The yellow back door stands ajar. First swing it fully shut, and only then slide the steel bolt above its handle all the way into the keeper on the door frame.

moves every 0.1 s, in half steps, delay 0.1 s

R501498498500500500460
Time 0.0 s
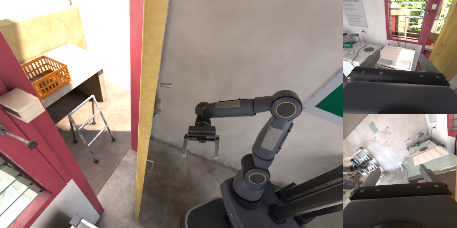C548 R550636320481507402410539520110e620587353 L611636198401507509509503600110e686587254

R499496502502504501460
R495492506504508502460 L503500499
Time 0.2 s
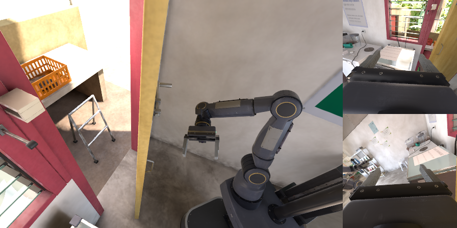C548 R550636320481507402410539520110e620587353 L610636198401507509509503600110e686587254

R488488510508514502500
R482484514513520502460
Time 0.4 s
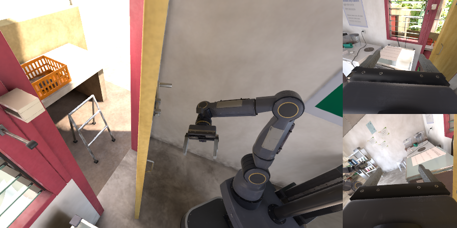C548 R549635321477509403411538525096e622586353 L611636198401507509509503600110e686587254

R476478517515526501460
R472474520517530502460
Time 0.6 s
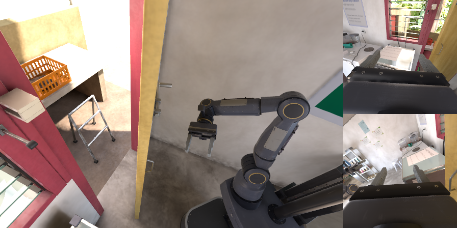C548 R546633323467515407414536537060e629586351 L611636198401507509509503600110e686587253

R471472524517532502460
R469472527517534502460
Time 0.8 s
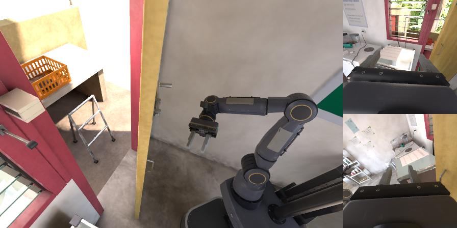C548 R544631325458520411417533546039e632585350 L611636198401507509509503600110e686587253

R469472527517534502469
R469470527517534502500
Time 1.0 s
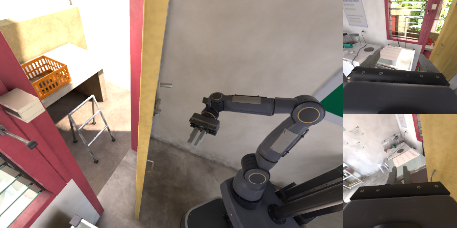C548 R540628328448525418424529558010e637585348 L611636198401507509509503600110e686587253

R468468529515534501500
R466468528513536502500
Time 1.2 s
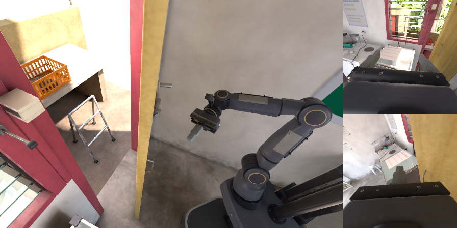C548 R537624331438529427432525569000e642586346 L611636198401507509509503600110e686587254

R465468530512536503500
R468468529512536503500
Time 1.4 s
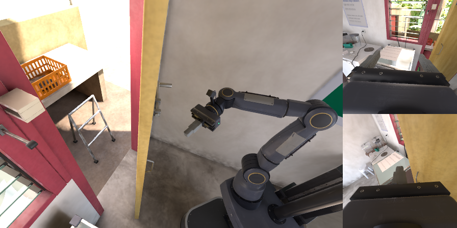C548 R533621334428532438441521578000e646586344 L611636198401507509509503600110e686587254

R465466530511536505500
R465466530508536506500
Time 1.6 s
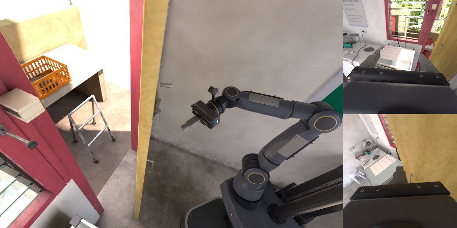C548 R528616338418533453455516588000e649586341 L611636198401507509509503600110e686587254

R465468530508536506500
R468468529507536508500
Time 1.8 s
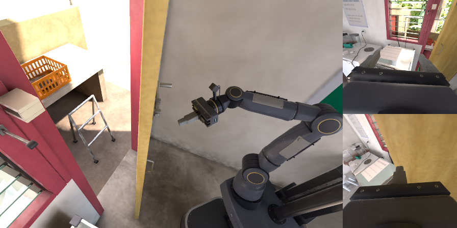C548 R524613342412533465467512594000e650586339 L611636198401507509509503600110e686587254

R465466530508536511500
R466466528507534512500
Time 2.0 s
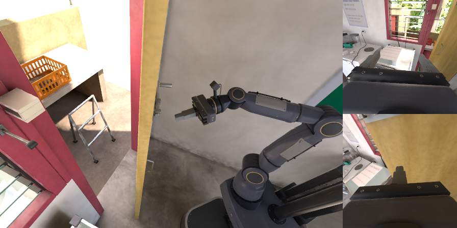C548 R521610344408531475477509597000e650586337 L611636198401507509509503600110e686587254

R466468528506534514500
R466470528506534514500
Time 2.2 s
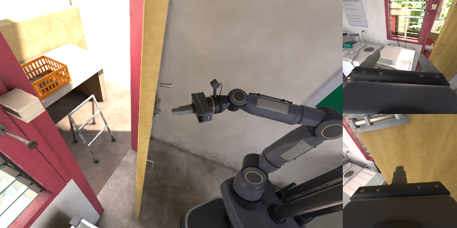C548 R517606348404525491492505600000e649585334 L611636198401507509509503600110e686587254

R467470526508532515500
R468470524508532515500
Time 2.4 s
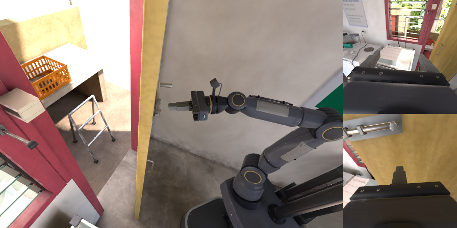C548 R513603351402520503504502600000e646584332 L611636198401507509509503600110e686587254

R458468522506524516500
R447466518505510518500
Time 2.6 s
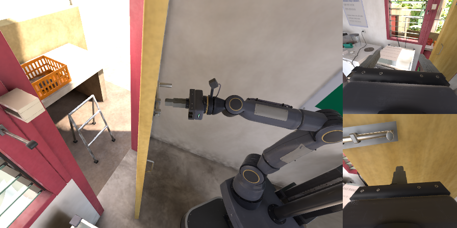C548 R508599353402514514514500599000e642583330 L611636197401507509509503600110e686587254

R442474514503502517500 L499498502
R445486509502502514500
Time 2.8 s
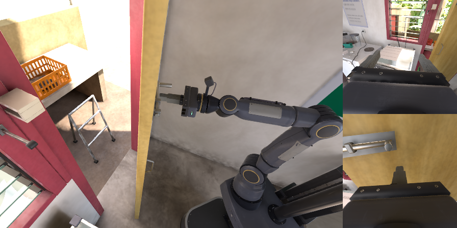C548 R502596355401508515515500599000e637583339 L611636198401507509509503600110e686587254

R447494499503504512500
R440496495504506511500
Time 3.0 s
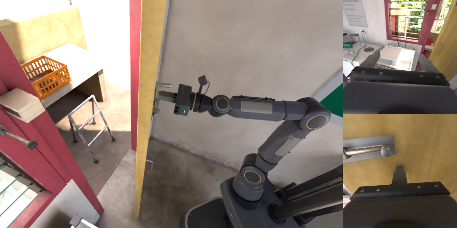C548 R498596356401504516516500599000e635584342 L611636198401507509509503600110e686587254

R429498494502506510500
R426500497502506510500
